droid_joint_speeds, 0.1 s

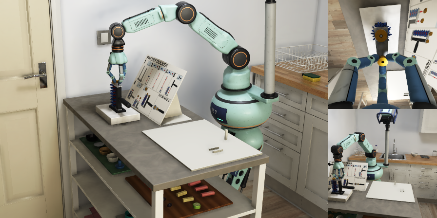R joints 15 40 65 1 71 -160, 595 -159 1063, -1 0 -100, -82 57 0, 20, tips 0 -17 146, 16 8 146, -15 9 145. Torso joints 308. Base. Camera 1498 1942 1717, -46 -82 -33, -88 48 1

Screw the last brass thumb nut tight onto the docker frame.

[0.00, 0.01, 0.05, 0.00, -0.06, 0.00, 0.97, 0.000, 0.000, 0.000, 0.000, 0.000, 0.000, 0.000, 0.000, 0.000, 0.000, 0.000, 0.000, 0.00]
